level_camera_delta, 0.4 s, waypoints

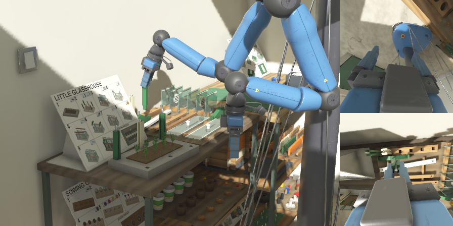R -106 537 2330, -32 94 14, 40 0 92, 19. L 214 600 1656, 0 100 0, 8 0 100, 94. Base. Camera 734, 0 28 96, 100 -1 0

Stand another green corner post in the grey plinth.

R580490400499455499481 L501501500500500500500 B500500500
